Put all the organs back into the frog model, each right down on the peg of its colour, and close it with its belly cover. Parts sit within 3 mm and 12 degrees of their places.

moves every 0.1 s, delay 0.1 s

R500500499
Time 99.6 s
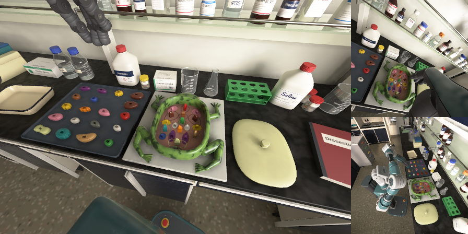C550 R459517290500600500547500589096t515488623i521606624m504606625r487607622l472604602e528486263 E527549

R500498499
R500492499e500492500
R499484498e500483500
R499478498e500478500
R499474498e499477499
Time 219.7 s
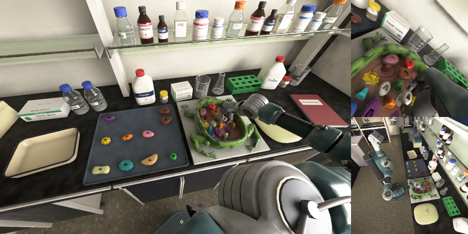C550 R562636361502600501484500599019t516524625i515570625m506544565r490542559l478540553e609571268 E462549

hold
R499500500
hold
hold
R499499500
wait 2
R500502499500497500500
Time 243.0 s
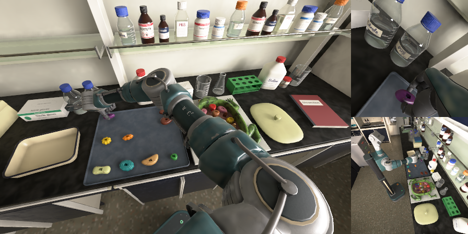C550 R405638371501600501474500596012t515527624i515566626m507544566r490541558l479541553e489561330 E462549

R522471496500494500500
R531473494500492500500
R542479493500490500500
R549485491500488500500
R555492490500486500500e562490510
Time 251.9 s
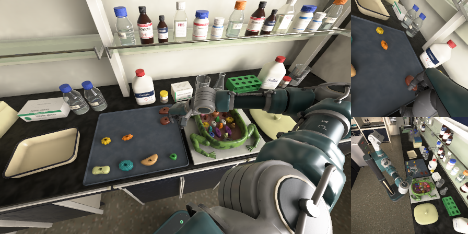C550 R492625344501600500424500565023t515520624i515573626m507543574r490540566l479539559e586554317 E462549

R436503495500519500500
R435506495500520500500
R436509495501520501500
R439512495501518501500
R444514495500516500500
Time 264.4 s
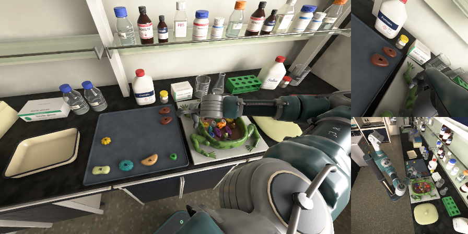C550 R511625348502600501479500598031t515515624i515579625m506543574r490540566l478539559e595557307 E462549

R434500490500493500500
R435499491500493500500e439487550
R435499490500493500500e437488543
R434499490500493501500e436490535
R434499490500493501500
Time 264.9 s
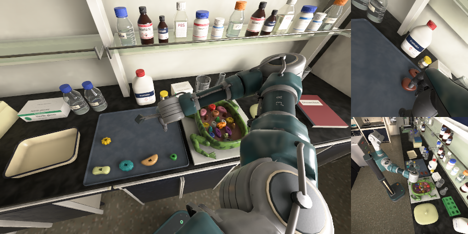C550 R475625344502600501467500594031t515515624i515579625m506543574r490540566l478539559e561551333 E462549

R435499490500493500500
R435502490500493500500e436501514
R435504491500493501500e437501508
R435507491500493501500e439503503
R438511491501493500500e443507499
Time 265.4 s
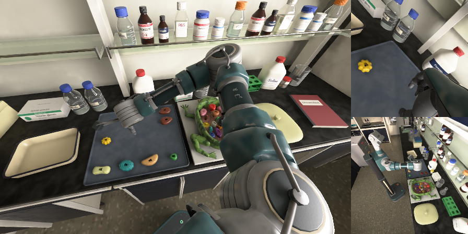C550 R440627339502600500455500589031t515515624i515579625m506543574r490540566l478539559e526550340 E462549

R441514491501494501500e447513495
R448516492500495501500e454513493
R458516494500495501500
R469514495501496501500
R479512497501498501500
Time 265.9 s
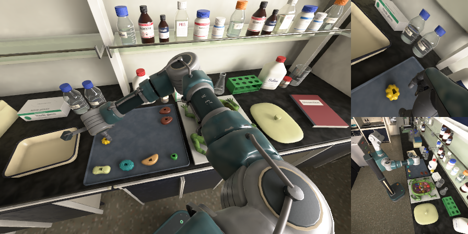C550 R414635336501600501446500584031t515515624i515579625m506543574r490540566l478539559e502556336 E462549

R488510498500499500500
R496506499
R499503499
hold
hold
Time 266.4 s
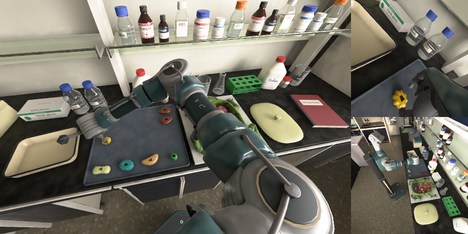C550 R411639336501600501446500584031t515515624i515579625m506543574r490540566l478539559e499559335 E462549

hold
hold
hold
R501499498
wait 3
R500504498
R501509498501500500500
R501512498
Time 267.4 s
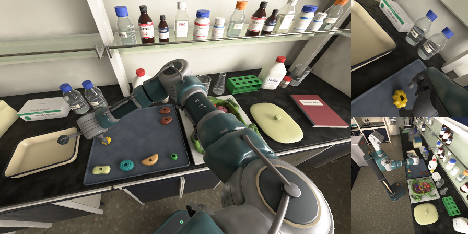C550 R411640335501600501446500584031t515515624i515579625m506543574r490540566l478539559e499560335 E462549

R500511499t500504500i500497500
R500510499
R500508499t500507499i500493499m500500498r500500498l500501498
Rt500501500i500499500m501500500r500500501l500500501e498500499
Rt500504500i500495500m500500499r500500499l501500500
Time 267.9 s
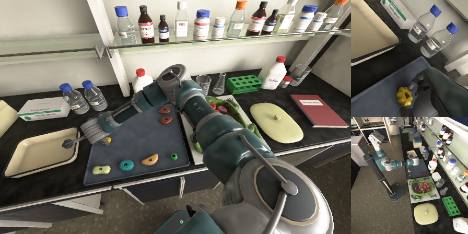C550 R411645335501600501446499584024t515520624i515574625m506543573r490540565l478539558e498563334 E462549

Rt500498501i500501501m500500501r500500501l501500501
Rt500501500i500498500
Rt500504500i500495500
hold
Rt500499500i500499500
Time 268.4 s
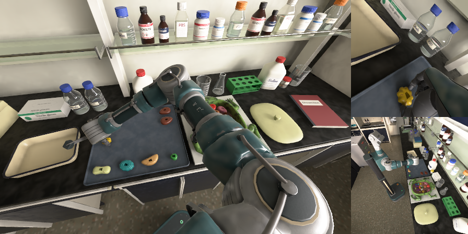C550 R411646335501600501446499584021t515521624i515572626m506543574r490540566l479539559e498563334 E462549

Rt500504499i500496499r500500499
Rt501506499i501493498m500500497r500500497l500500498
Rt501508499
Rm500500497r500500497l501500497
Rm500500497r500500497
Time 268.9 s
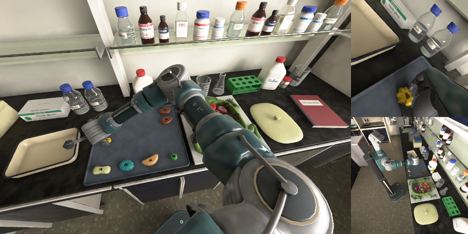C550 R411646335501600501446499584020t515522624i516571625m506543571r490540563l479539557e498563334 E462549

Ri500494499m500500497l501500498
Rm500500497r500500497l500500498
hold
R500497499m500501498r500501498l500501498
R500493499
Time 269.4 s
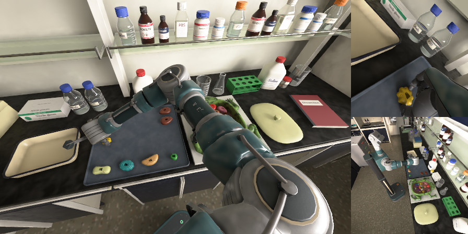C550 R411645335501600501446499584020t515522624i515571625m506544567r490540559l479539554e498563334 E462549

R500487499
R501482499t500506499m500500499r500501499l500501499
R506477500
R513474500500499500500e515482506
R523471503
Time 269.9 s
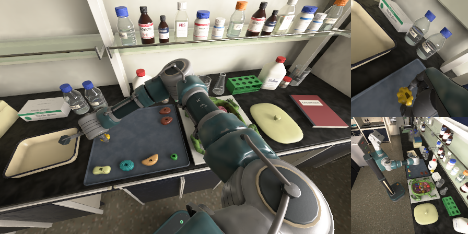C550 R414635336501600501445499584020t515522624i515571625m506544565r490541558l478541552e503556336 E462549

R532473505500499500500
R543480507
R551486508500499500500e554488507
R557491509500498499500e559491503
R561495510499498499500e565495498
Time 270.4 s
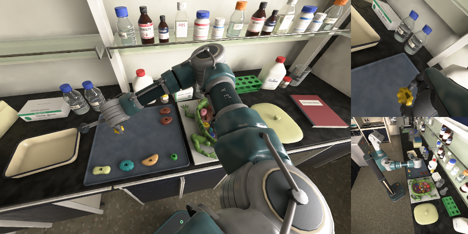C550 R438625340501600502443499582020t515522624i515571625m506544565r490541558l478541552e529549340 E462549

R563498510e568500492
R563499510500499500500e571500486
R563500510500498500500
R562500511500498500500
R563501511
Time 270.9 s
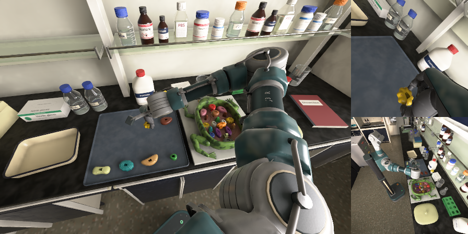C550 R473625347500600501441500581020t515522624i515571625m506544565r490541558l478541552e567551331 E462549

R563499511500499499500
R563499511500498499500
R563500511500498500500
R563500511e546517442
R562500511500499500500e537517444
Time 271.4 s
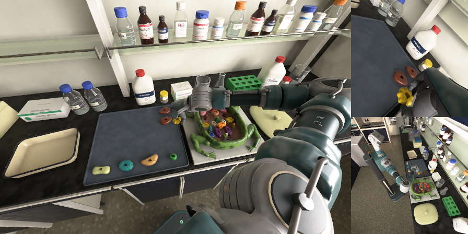C550 R507625353500600500439500579020t515522624i515571625m506544565r490541558l478541552e597558303 E462549

R558500510e527514450
R555501509500498499500
R546503508
R536504507
R525505505
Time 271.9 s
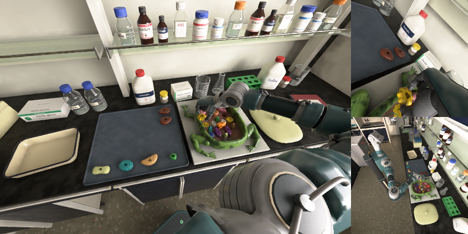C550 R534626358500600500437501578020t515522624i515571625m506544565r490541558l478541552e607561283 E462549

R516507503
R508514500e500504498
R502521499
R499519499
R498514499
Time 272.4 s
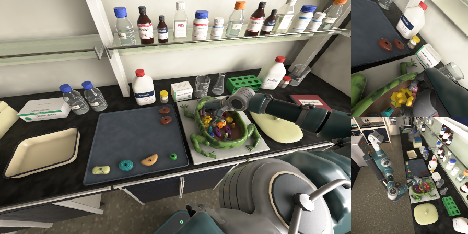C550 R539634359501600500437501578020t515522624i515571625m506544565r490541558l478541552e607562282 E462549

R499507499
hold
hold
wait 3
R498499500
hold
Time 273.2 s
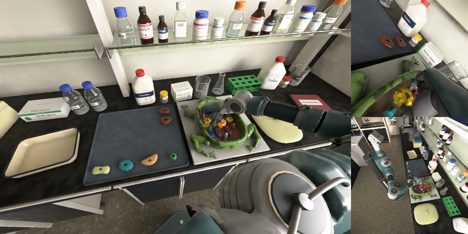C550 R539636359501600500437501578020t515522624i515571625m506544565r490541558l478541552e607562283 E462549

hold
R499500499
hold
R499500499500499500500
R499502498
R499504498
R499505498
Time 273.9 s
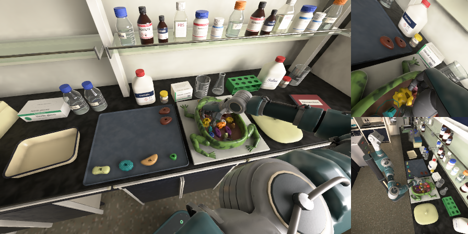C550 R539637359501600500436501577020t515522624i515571625m506544565r490541558l478541552e607562283 E462549

R499505499
R499505499
R499505499
R500505499
R500505499
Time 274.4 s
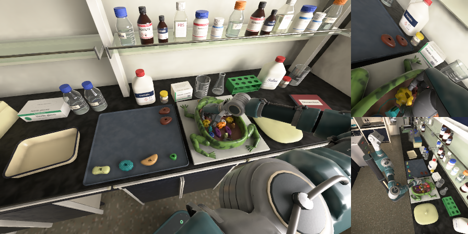C550 R539640359501600500436501577020t515522624i515571625m506544565r490541558l478541552e607561285 E462549

R499504499
R499503499
R499502499
hold
hold
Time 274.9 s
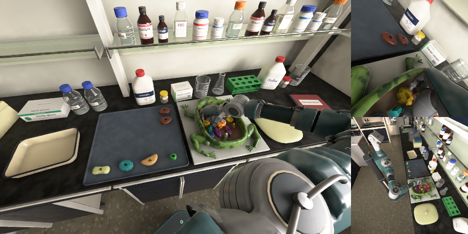C550 R539642359501600500436501577020t515522624i515571625m506544565r490541558l478541552e606561285 E462549

hold
Rt500503500i501497500
Rt501500500i500499500
Rt500499500i500501500
Rt500498500i500502500
Rt500498500i500502500
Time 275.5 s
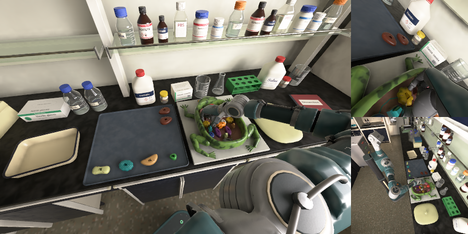C550 R539642359501600500436501577023t515520624i515573625m506544565r490541558l478541552e606561285 E462549

Rt500497500i500503500
Rm500500503r500500502l500500502
Ri500502500m500499505r500498503l501498503
Rm500500506r500497504l501497503
Ri500501500m500500505r500498503l500498503
R500497499m500500504
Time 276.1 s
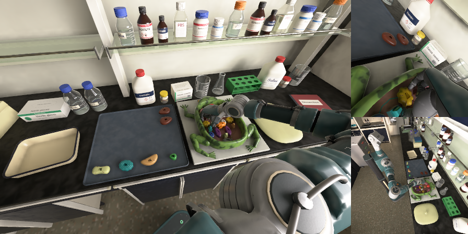C550 R539642359501600500436501577027t515518624i515576625m506544571r491539562l479539556e606561285 E462549

R500493498r500500502l500500502
R500487497
R500481498l501500502e503503491
R499476499r500501501e503503491
R499473499e502501493
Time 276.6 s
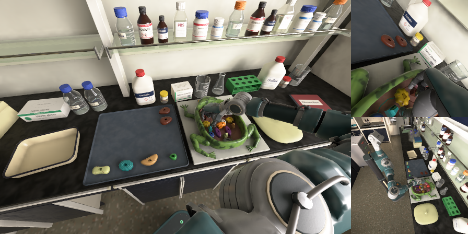C550 R539635359501600500436501577027t515517624i515577625m506543574r491539564l479538558e608562282 E462549

R496476500t500494500i500505500r500501501l500501501e501500497
R492483502500501500500t500491500i500508500r499501501
R485490507
R477494510500502500500
R469496514500503500500
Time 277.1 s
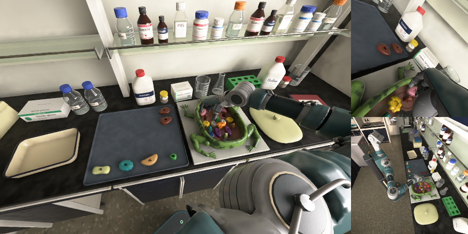C550 R535626361501600500437501578039t514509624i515584625m506543574r490540566l479539560e606561286 E462549

R461498517500504500500
R455500520500505500500
R451500522501505500500
R449500523501505500500
R449499523500505499500
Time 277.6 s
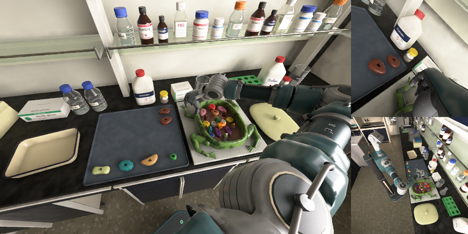C550 R512625372501600500444500583040t514509624i515584625m506543574r490540566l479539560e591555311 E462549

R451499522500505499500
R454499520501505500500e457489534
R460501517501504500500
R467503515501503500500
R476516510501503500500
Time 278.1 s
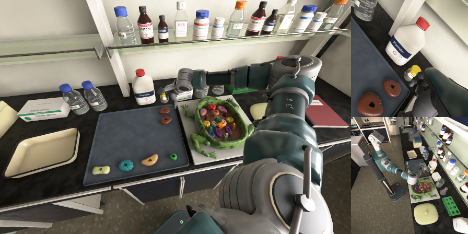C550 R488626384502600500451501587040t514509624i515584625m506543574r490540566l479539560e569550329 E462549

R484531506
R490533503
R496522501
R499509499
hold
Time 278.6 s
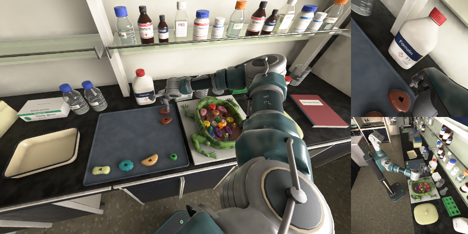C550 R481639387502600501453500588040t514509624i515584625m506543574r490540566l479539560e561555333 E462549

hold
hold
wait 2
R501499499500501500500
R501499498
hold
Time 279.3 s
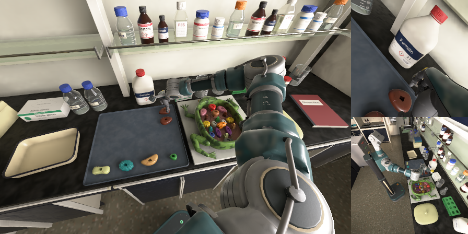C550 R481639387502600501454500589040t514509624i515584625m506543574r490540566l479539560e561555333 E462549

hold
hold
R500504499
R501508498500501500500
R501511498
R500511499t501504500i500497500e495502502
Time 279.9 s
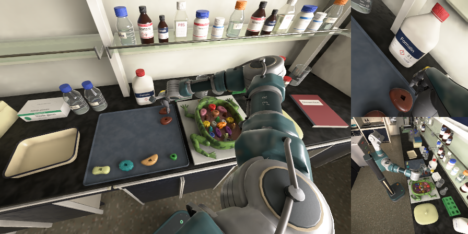C550 R482642386502600500455500589040t514509624i515584625m506543574r490540566l479539560e561556333 E462549

R500509499i500496500e495501502
R499507498t501507500i501493500m500500497r500500497l500500497
R500504498t500501500i500499500m500500501r500500501l500499500
Rt500505500i500495500m500500499r500500499l500500499
R500499499t500499500i500502500m500500502r500500502l500500501
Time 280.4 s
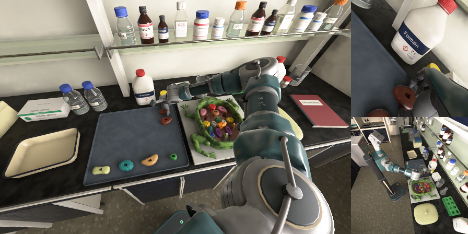C550 R482646386502600501455500589032t515514624i515579625m506543573r490540565l479539559e559557334 E462549

Rt500504500i500495500
Rt500504500i500495500
Ri500495500
Rt500503500i500498500
Rt500507499i501494499m500500497r500500498l501500498
Rr500500497
Rt500508499i500493499m500500497l501500497
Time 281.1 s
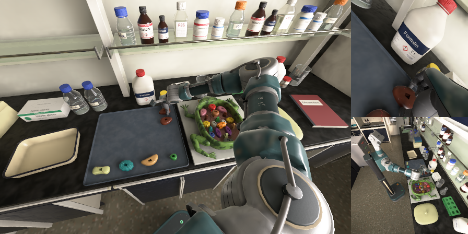C550 R482646386502600501455500589028t515516624i515576625m506543572r490540564l479539558e559557334 E462549

Ri500493499m500500497r500500497
Rm500500497r500500497l500500498
Rm500500497l500500498
Rm500500497r500501497l500501498
R500497499
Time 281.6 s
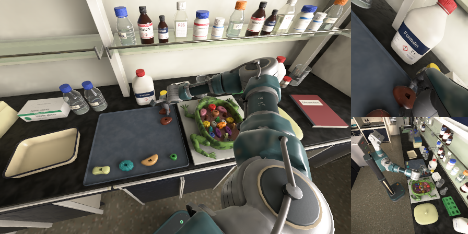C550 R482646386502600501455500589028t515517624i515576625m506544568r490540560l479539554e559557334 E462549

R500494499
R500490498m500501498r500501499l500501499
R500485498
R503479497500499500500
R508474496500497500500
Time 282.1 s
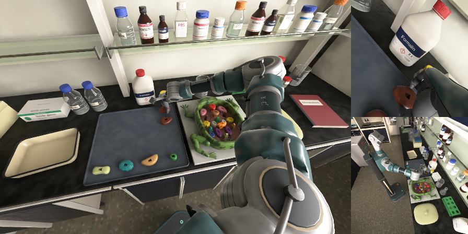C550 R482640386502600501454500589029t515517624i515576625m506545565r490541559l478541553e562555333 E462549

R517472494500495500500
R527471491500492500500
R538476488499489500500
R547483485499486500500
R554489483500483500500
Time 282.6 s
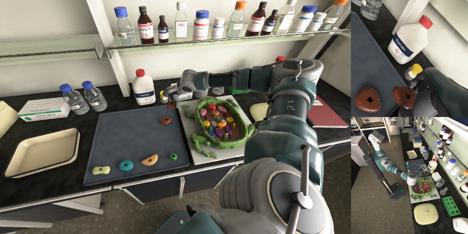C550 R499627381502600500440501580029t515517624i515576625m506545565r490541559l478541553e581553321 E462549

R559493482500481500500
R559497482500481500500
R556500483500483500500e529515459
R550503485499485499500
R540504487499486499500
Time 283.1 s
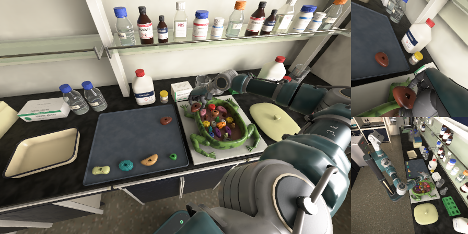C550 R529626373501600500418501557029t515517624i515576625m506545565r490541559l478541553e600560299 E462549

R531504490500489499500
R521505493500493499500
R512507495500496499500
R504509497
R501508499
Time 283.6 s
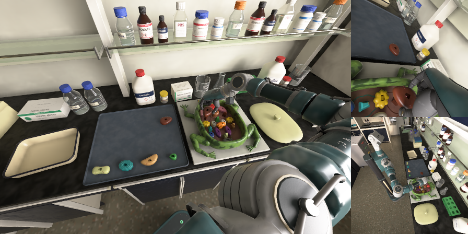C550 R540629370502600499411502546029t515517624i515576625m506545565r490541559l478541553e603562293 E462549

R499506500
R499504499
hold
hold
hold
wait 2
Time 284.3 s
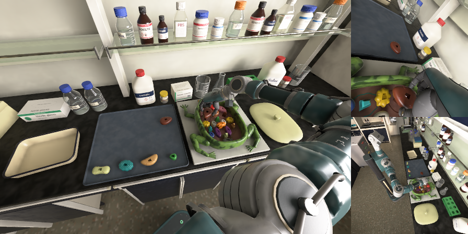C550 R540631370502600499411502546029t515517624i515576625m506545565r490541559l478541553e603561294 E462549

R499499499
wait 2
R499501498500502500500
R499504498500503500500
R500505498
R500505499
R500504499
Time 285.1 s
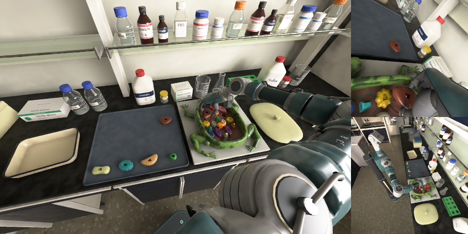C550 R540633370502600499413502549029t515517624i515576625m506545565r490541559l478541553e602561294 E462549

R500504498
R499505498
R499505499
R499504499
R499503499
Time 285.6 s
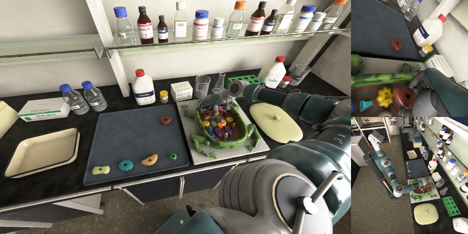C550 R540636370502600499413502548029t515516624i515576625m506545565r490541559l478541553e602561295 E462549

hold
hold
R500499499
hold
Rt500505500i501495500
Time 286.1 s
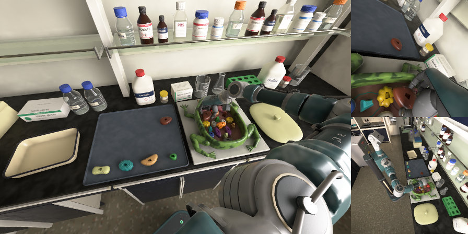C550 R540637370502600499413502548029t515516624i515576625m506545565r490541559l478541553e602561295 E462549

Rt500502500i500498500
Rt500499500i500501500
Rt500499500i500501500
Rt500498500i500502500
Rt500498500i500503500
Rt500496500i500504500m500500501r500500501l500500501
Ri500504500m500499505r500498503
